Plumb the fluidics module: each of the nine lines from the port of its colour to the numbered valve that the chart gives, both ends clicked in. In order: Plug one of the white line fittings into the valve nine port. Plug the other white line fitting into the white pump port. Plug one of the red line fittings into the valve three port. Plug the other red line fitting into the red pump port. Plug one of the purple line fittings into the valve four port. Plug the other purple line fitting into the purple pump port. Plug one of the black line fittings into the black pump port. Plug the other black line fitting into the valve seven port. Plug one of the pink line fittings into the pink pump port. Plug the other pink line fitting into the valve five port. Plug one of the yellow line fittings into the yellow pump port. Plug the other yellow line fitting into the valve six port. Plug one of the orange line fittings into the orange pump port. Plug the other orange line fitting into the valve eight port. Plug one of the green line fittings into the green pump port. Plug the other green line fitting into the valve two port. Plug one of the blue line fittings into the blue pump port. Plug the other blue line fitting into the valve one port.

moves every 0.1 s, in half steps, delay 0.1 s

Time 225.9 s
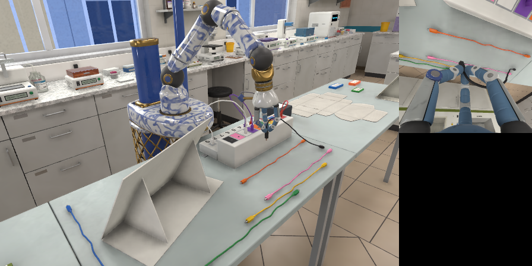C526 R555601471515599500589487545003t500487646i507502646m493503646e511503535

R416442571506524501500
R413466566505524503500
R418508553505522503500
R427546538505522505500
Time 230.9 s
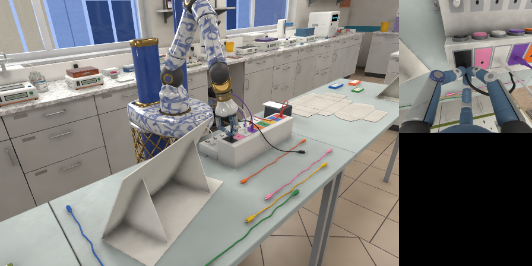C526 R526617491517598503598482513001t500493645i506506646m494507647e498494540

Rt500518490i477484482m524482481
Ri476484481m525482480
R502506500
R502494500t500517490i477484482m523482481
R500494500t500517490i478485483m523483482
Rt500515492i481487486m520485485
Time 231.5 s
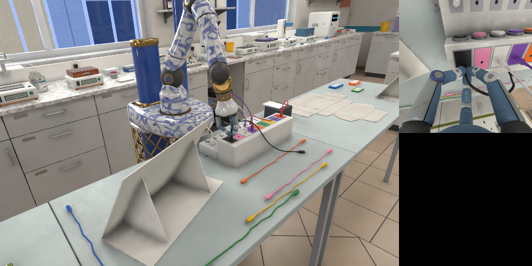C526 R526617491517599504598483513000t500492646i506505646m494507647e497494541

R500496500t500516490i479487484m522484483
R500496500t500517490
Rt500517490
Rt500507494i489493490m512491489
Rt500488499i509504498m492502497
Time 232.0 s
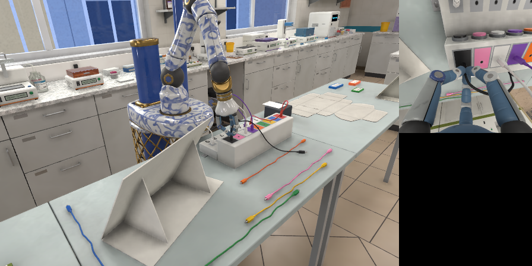C526 R526616491517599504598483513000t500492646i506504647m494506647e497494541

Rt500476500i523512500m478510499
Rt500475501i525515501m475513501
Rt500484501i518511502m481510502
Ri508505501m492505501
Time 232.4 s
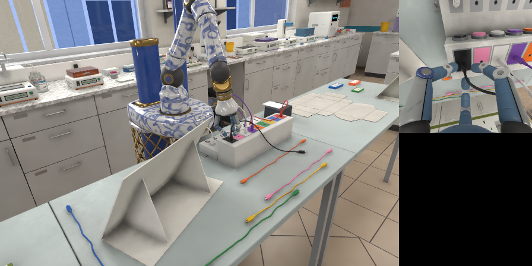C526 R526616491517599504598483513038t500471646i523513646m478513646e497494541

Rt500499500m498501500
hold
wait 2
R496498499
R490498498
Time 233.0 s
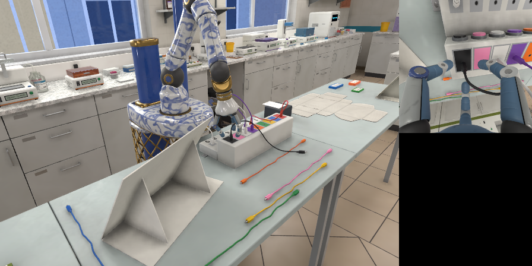C526 R526616491517599504598483513054t500465646i530518647m470517646e497494541

R482492498
R476482497
R472466496
R474448497
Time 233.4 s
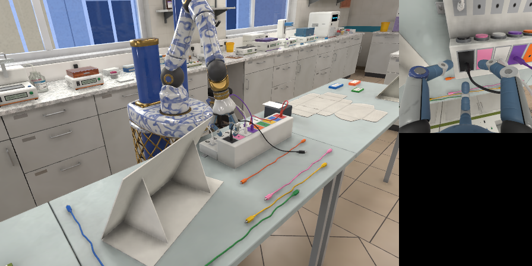C526 R522614491517598504598483513054t500465646i530518647m470517646e494493542

R482428496
R490412498
R496402499
R498398500
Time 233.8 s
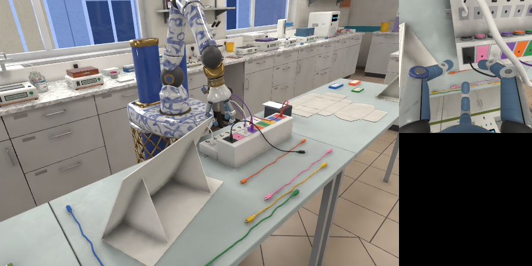C526 R519600490517598503598482513054t500465646i530518647m470517646e480488546

R500404500
R500418500
R502440500502500500500
R502462498
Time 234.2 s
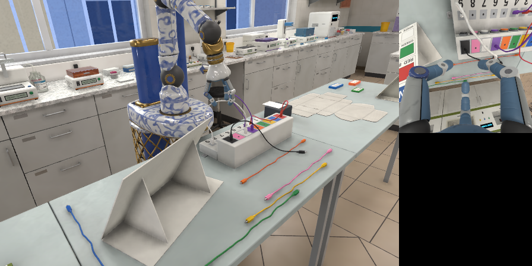C526 R518580490517598503598483513054t500465646i530518647m470517646e464486549

R502482498
R500494500
hold
hold
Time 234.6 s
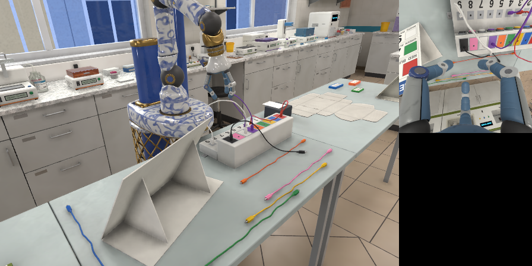C526 R519575490517598504598483513054t500465646i530518647m470517646e462486549

B500499500
B500493500
B500481499
B500468498
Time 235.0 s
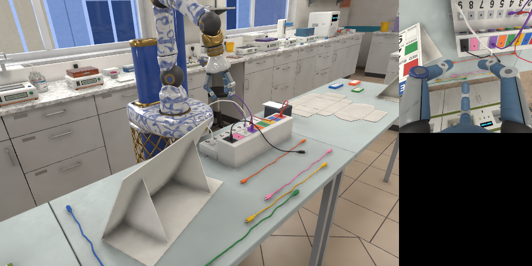C526 R518575489517599504598483513054t500465646i530518647m470517646e461486549

B501459498
B501457498
B501461499
B500470499
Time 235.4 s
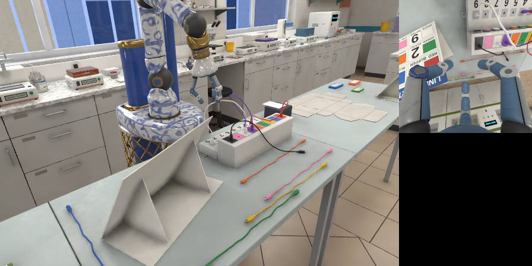C526 R504575477517598504598483512054t500465646i530518647m470517646e449486538

B500482499
hold
hold
hold
